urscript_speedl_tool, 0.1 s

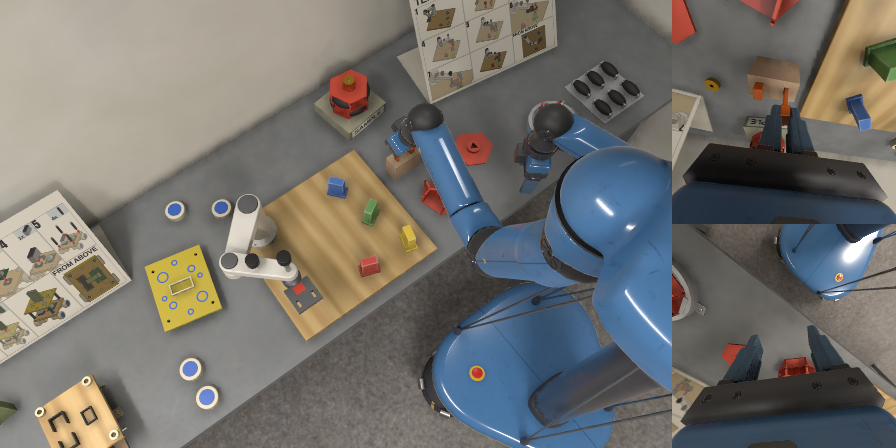R 382 1266 680, 0 100 0, -12 0 -99, 64. L 84 1274 770, -20 94 28, -82 0 -57, 13. Base. Camera 1400, -5 91 41, 100 5 0

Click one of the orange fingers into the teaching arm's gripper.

speedl(in_tool([0.000, 0.000, 0.000, 0.00, 0.00, 0.00]), a=5) # right
rq_move(81) # right
speedl(in_tool([-0.002, 0.072, -0.111, 0.00, 0.00, 0.00]), a=5) # left
rq_move(255) # left
set_base([0.000, 0.000, 0.00])
